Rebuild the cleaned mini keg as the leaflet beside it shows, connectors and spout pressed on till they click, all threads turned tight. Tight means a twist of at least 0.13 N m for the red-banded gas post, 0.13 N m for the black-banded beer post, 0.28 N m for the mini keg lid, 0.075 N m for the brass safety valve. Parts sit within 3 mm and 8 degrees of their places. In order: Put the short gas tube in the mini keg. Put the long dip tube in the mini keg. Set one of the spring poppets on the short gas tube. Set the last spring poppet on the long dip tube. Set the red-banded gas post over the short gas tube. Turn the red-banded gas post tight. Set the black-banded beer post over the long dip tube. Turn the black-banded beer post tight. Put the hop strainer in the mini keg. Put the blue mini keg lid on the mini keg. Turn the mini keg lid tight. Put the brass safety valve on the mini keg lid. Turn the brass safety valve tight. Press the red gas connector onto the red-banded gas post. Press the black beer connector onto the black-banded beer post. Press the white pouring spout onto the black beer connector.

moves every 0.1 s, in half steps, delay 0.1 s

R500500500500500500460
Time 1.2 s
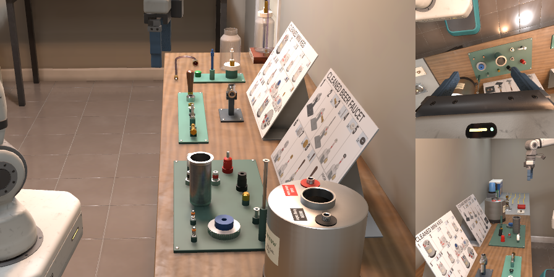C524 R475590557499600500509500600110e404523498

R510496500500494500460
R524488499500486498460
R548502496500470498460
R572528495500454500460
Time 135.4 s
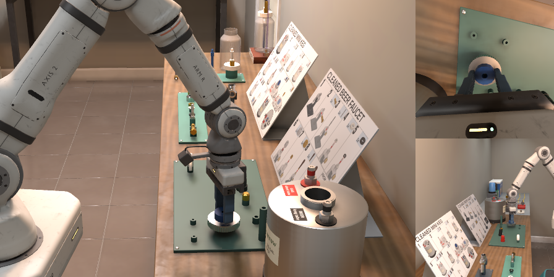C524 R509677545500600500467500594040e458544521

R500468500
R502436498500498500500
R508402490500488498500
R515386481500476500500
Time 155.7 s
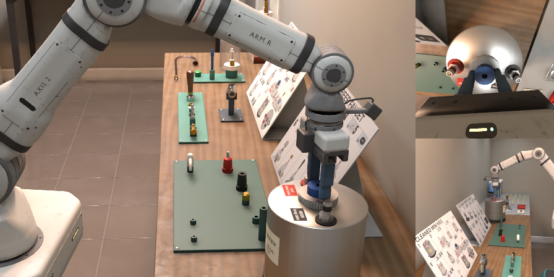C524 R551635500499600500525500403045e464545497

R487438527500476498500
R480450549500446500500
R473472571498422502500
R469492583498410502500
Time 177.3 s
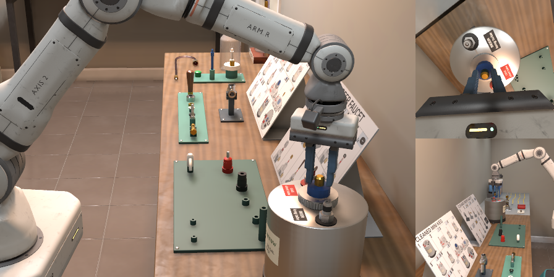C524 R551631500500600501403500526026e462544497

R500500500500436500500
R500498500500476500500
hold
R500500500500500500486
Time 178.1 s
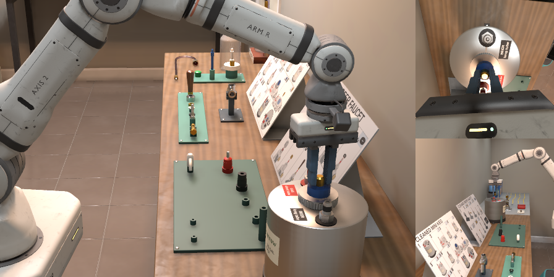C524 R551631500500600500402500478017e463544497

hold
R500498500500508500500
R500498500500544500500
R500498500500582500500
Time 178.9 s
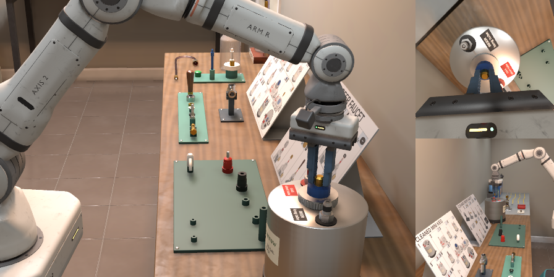C524 R551631500500600500415500553017e463544497

R500498500500606500500
R500498500500608500500
R500498500502608500500
R498498500502606498500
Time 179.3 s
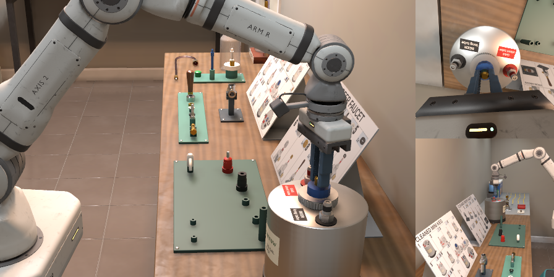C524 R551631500500600500477500597017e463544497

R498498500500606498500
R498498500502606500500
R498498500502606500500
R500498500502608500500
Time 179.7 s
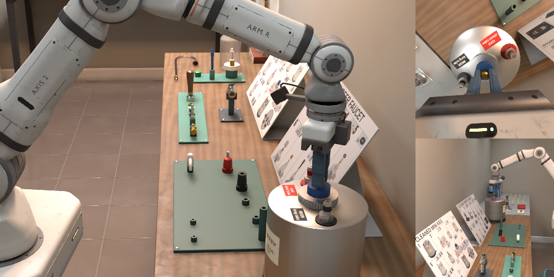C524 R551631500500600500551500586017e462544497

R500498500502608500500
R500498500500606500500
R500498500500606498500
R500498500502606498500
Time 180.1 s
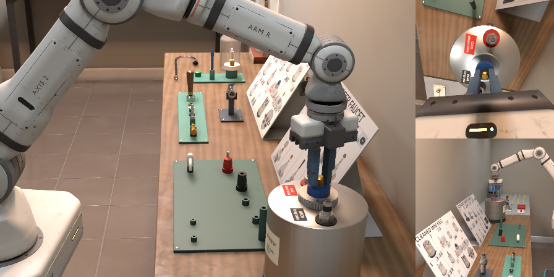C524 R551631500499600500597501526017e463544497

R500498500502608498500
R500498500500608498500
R500498500500606500500
R500498500502606498500
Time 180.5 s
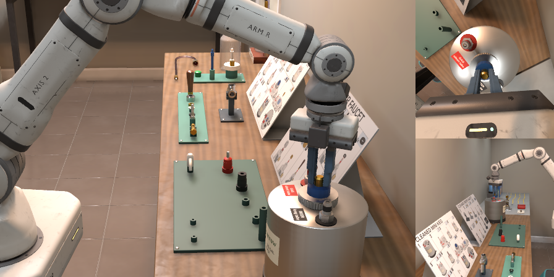C524 R551631500500600500587500451017e463544497

R500498500500606498500
R500498500500600500500
R500498500500564500500
R500498500500526498500
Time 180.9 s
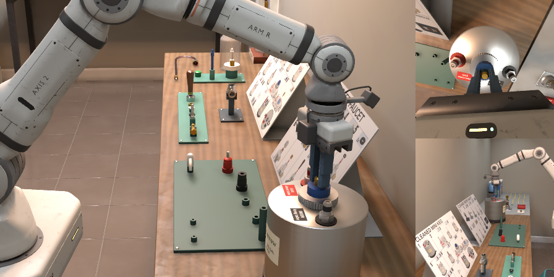C524 R551631500499600500533500406017e463544497

hold
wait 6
R500496500500500500510
R500496500500500500509
hold
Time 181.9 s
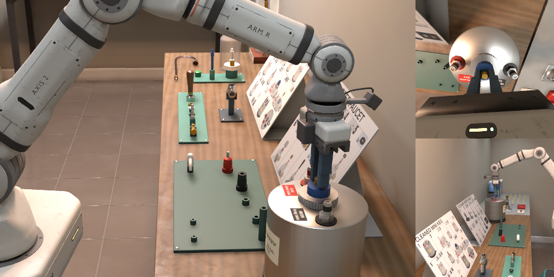C524 R551631500500600500528500404017e463544497

hold
R500502500500476500500
R500502500500436500500
R500500500500406500500
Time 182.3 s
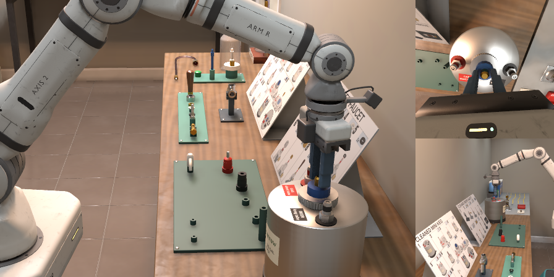C524 R551631500500600500534500406026e463544497

R500498500498394500500
R500498500498392500500
R498500500500394500500
R498500500500394502500
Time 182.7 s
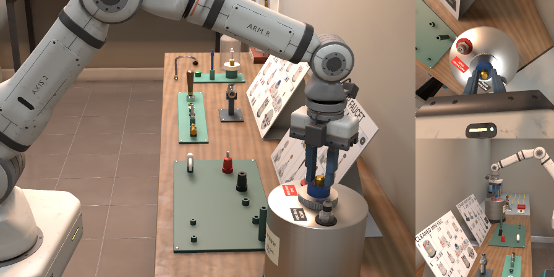C524 R551631500500600500588500452026e463544497

R500500500498394500500
R500500500498392500500
R500500500500392500500
R500498500500394502500
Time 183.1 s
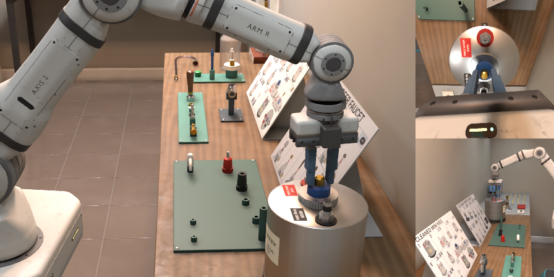C524 R551631500500600500596500527026e462544497

R500500500498394500500
R500500500498394500500
R498498500500394500500
R500500500500394502500
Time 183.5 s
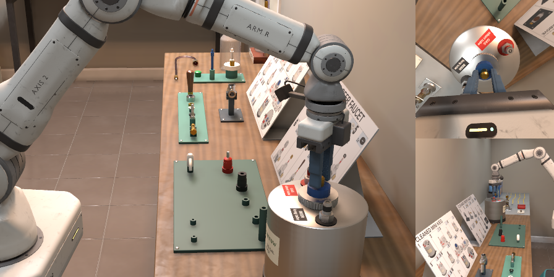C524 R551631500500600500550500586026e462544497

R500500500498392500500
R500500500498392500500
R498498500500394500500
R500500500500394500500
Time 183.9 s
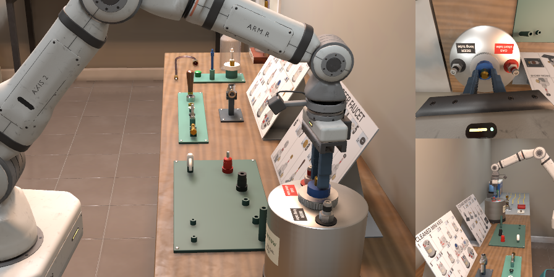C524 R551631500500600500475500597026e462544497

R500500500498394500500
R500500500498394500500
R500498500498394500500
R500500500500392500500
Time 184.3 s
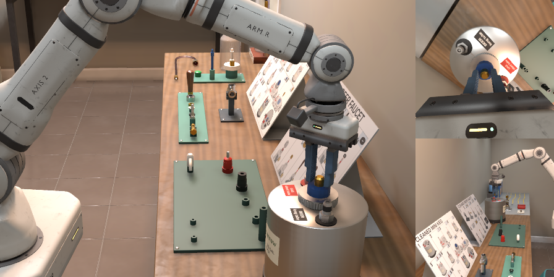C524 R551631500500600500415500553026e462544497

R498500500500392500500
R498500500498416500500
R500498500498458500500
hold
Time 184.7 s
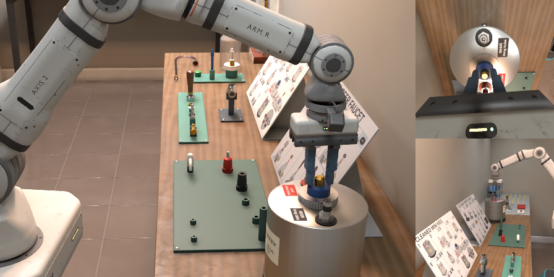C524 R551631500500600500402500480026e462544497

hold
R500500498500500500485
hold
R500500500
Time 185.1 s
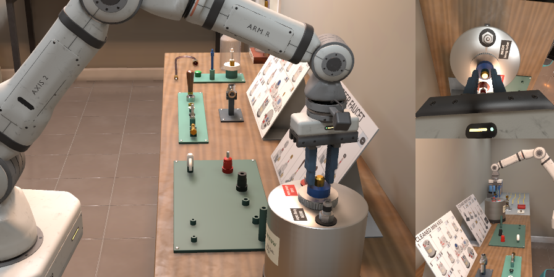C524 R551631500500600500402500478025e463544497

hold
hold
hold
R500500500500526500500
R500500500502568500500
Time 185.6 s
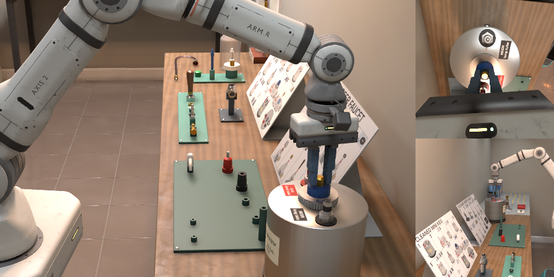C524 R551631500500600500402500478017e463544497

R500500500502600500500
R500500500502610500500
R500500500500612500500
R500500500500612500500
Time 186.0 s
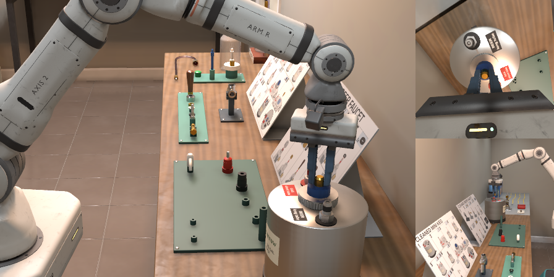C524 R551631500500600500408500539017e463544497

R500500500502612498500
R500500500502612498500
R500500500502612500500
R500500500500612500500
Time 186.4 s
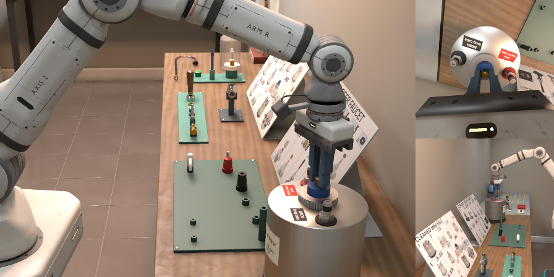C524 R551631500500600500465500594017e462544497

R500500500500612500500
R500500500502612498500
R500500500502612498500
R500500500502612500500
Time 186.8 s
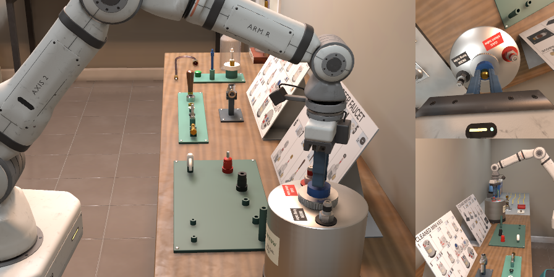C524 R551631500500600500552500585017e462544497

R500500500502612500500
R500500500502612498500
R500500500500612498500
R500500500502612500500
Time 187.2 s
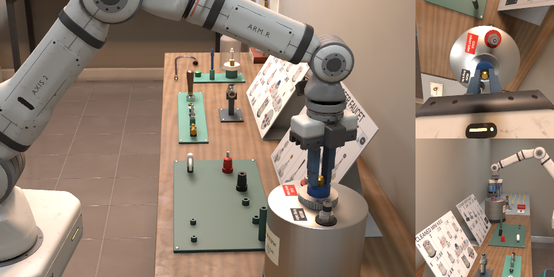C524 R551631500500600500595500531017e463544497

R500500500502614500500
R500500500500614498500
R500500500500602498500
R500500500500584500500
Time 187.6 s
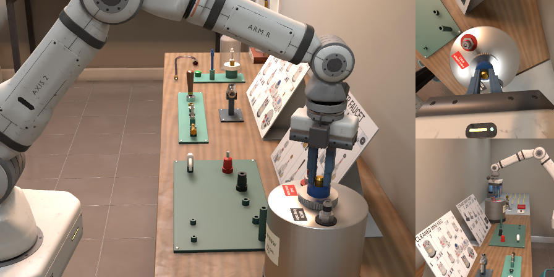C524 R551631500500600500587500452017e463544497

R500500500500566500500
R500500500500550500500
R500500500500532498500
hold
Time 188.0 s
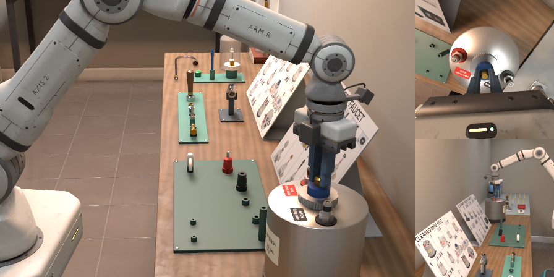C524 R551631500500600500553500416017e463544497

R498500500500504500500
hold
hold
R500498500500500500510
R500498500500500500509
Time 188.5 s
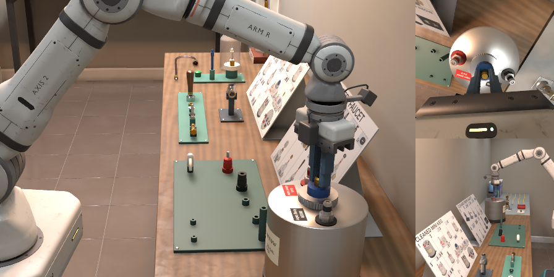C524 R551631500500600500548500412017e463544497

hold
hold
R498486500
R498464500
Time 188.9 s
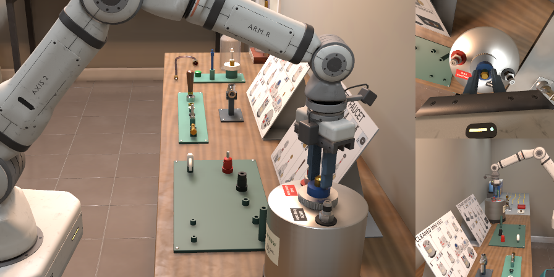C524 R551631500500600500548500412026e463544497

R495452514500498500516
R488458541500492500500
R477476573500486500500
R468496599500482500500
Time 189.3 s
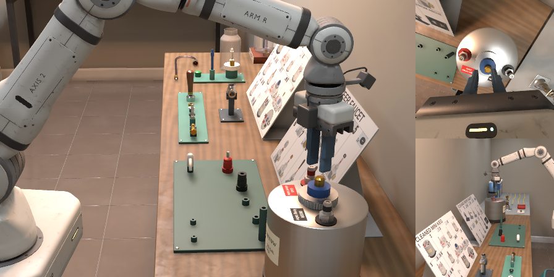C524 R549623505500600500551500414032e459541500

R462510614500478500500
R463520618500476500500
R463526618500478500500
R462530616502480500500
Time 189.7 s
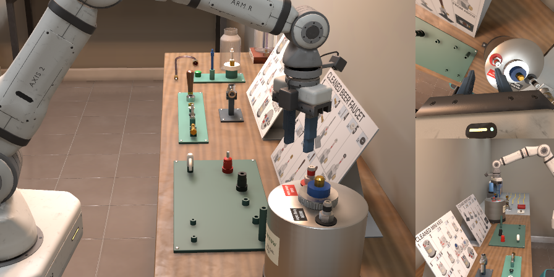C524 R543624526500600499563499422042e455539507

R462532616502480502500
R462534616502478500500
R462538614500478500500
R462538614500480500500
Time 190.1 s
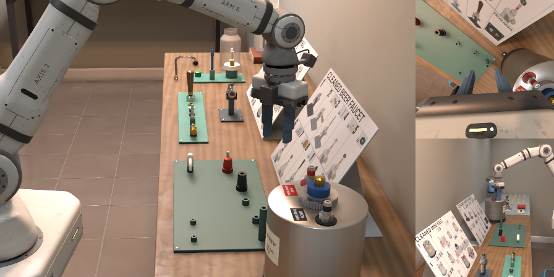C524 R535631550500600500574500433042e454540517

R464540613500480500500
R464542611502480500500
R464544611502480500500
R464544611502480500500
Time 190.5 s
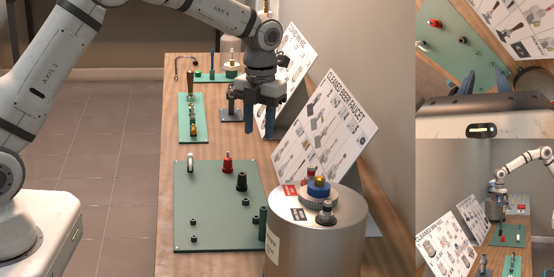C524 R527640573500600499583499444042e454545528

R464548609500480500500
R464550607500480500500
R464552607502480500500
R466556605502480500500
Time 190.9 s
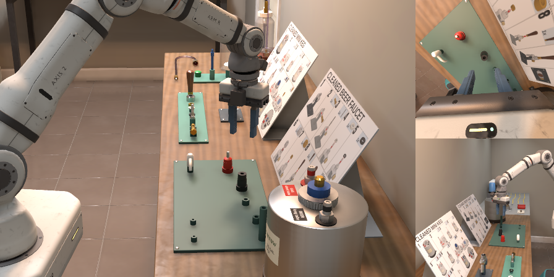C524 R519650597500600499590499457042e455552542

R470556593500480500500
R475554575500484500500
R484542549502490500500
R493528522
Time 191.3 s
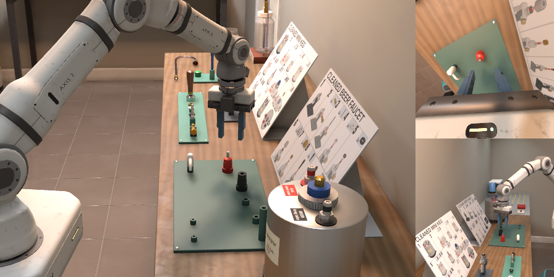C524 R513661616500600499595499470042e456563554

R498514506
hold
hold
hold
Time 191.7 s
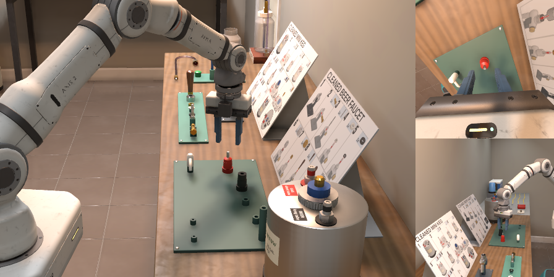C524 R512665619500600500596500471042e457566557

R498518498
R498536498
R498546498
R500542500
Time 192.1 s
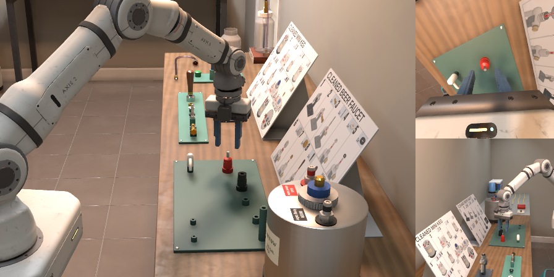C524 R512669619500600500596500471042e457567557

R500542500
R500544500
R500538500
R500532500
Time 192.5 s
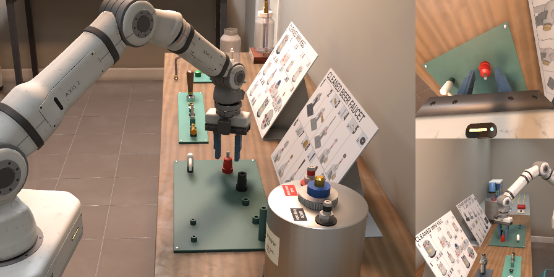C524 R512679619500600500596500471042e460572560

R500516500
R500506500
hold
R500500500500500502460
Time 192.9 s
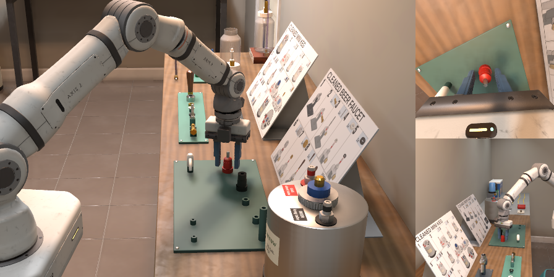C524 R512683619500600500596500471042e460573560

R500500500500500502460
R500500500500500500460
hold
hold
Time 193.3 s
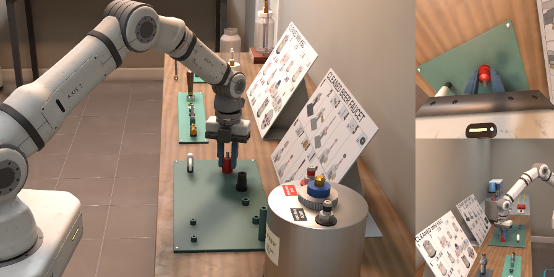C524 R512683619500600500596500471023e460574560

hold
R500494500
R500486500
R500478500
R500474498
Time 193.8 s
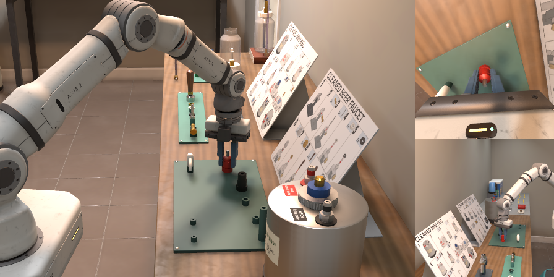C524 R512682619500600500596500471023e460573560

R500478498
R500488500
hold
hold
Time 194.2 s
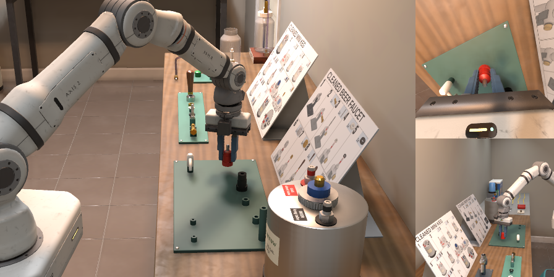C524 R512677619500600500596500471023e459571559

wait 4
R500500500
hold
hold
hold
R505476484
R513450463
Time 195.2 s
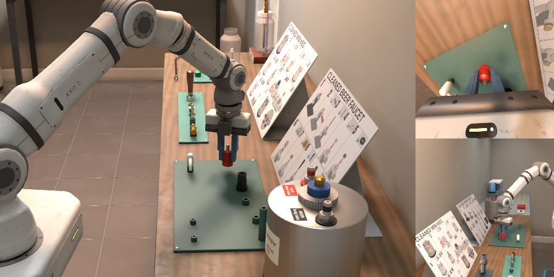C524 R512678619500600500596500471023e459571559

R523430435
R531428415
R536428401
R538430396
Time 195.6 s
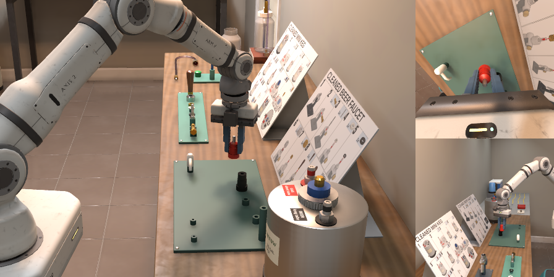C524 R516666607500600500596500471023e458561550

R538434394
R538438394
R540438394
R540440394
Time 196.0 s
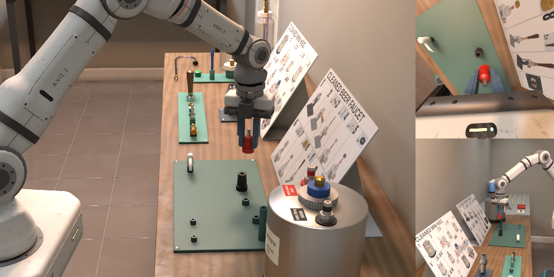C524 R524652585500600501596500471023e458550536

R540442392
R540444390
R540446390
R542448390
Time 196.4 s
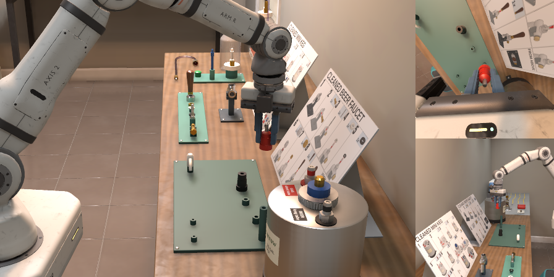C524 R534638560500600501596500471023e457543520

R542450388
R542452386498500500500
R542456386
R542462390
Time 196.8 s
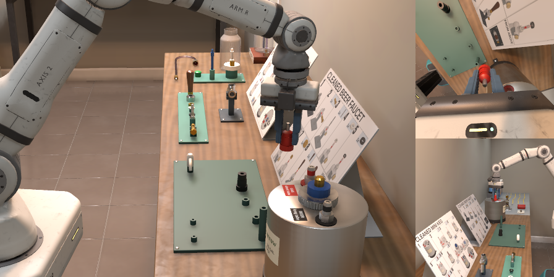C524 R542629539500600501596501472023e457542513

R534478405
R527492425
R516504455
R507508482
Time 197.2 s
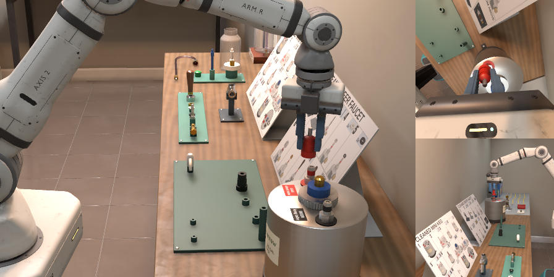C524 R549624519500600501596500471023e460542505

R500508496
hold
hold
hold
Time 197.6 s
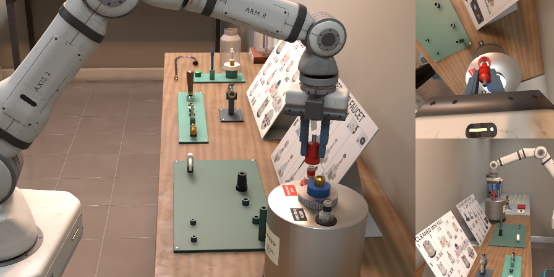C524 R550625516500600500596500471023e461543504

R500508502
R498516500
R498522500
R500522500
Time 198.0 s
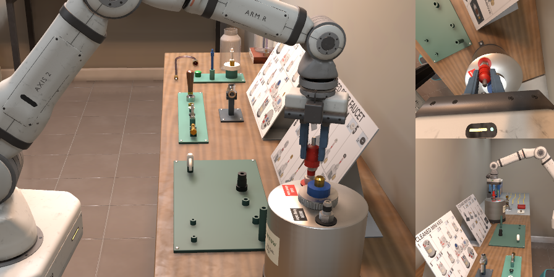C524 R550627517500600500596500471023e461543504

R500522500
R500522500
R498526500
R500532500
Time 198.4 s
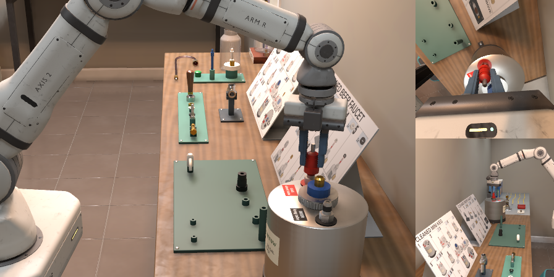C524 R550631517501600500596500471023e462544504

R500530500
R500536500
R500536500
hold
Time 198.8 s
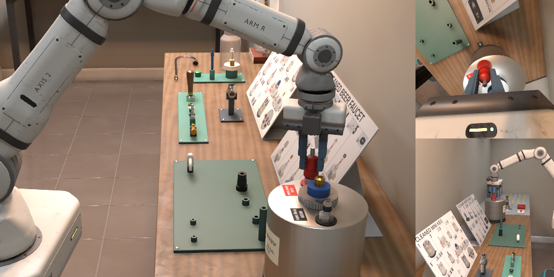C524 R550633517501600500596499471023e463544504

R500518500
R500510500
R500500500
R498494500
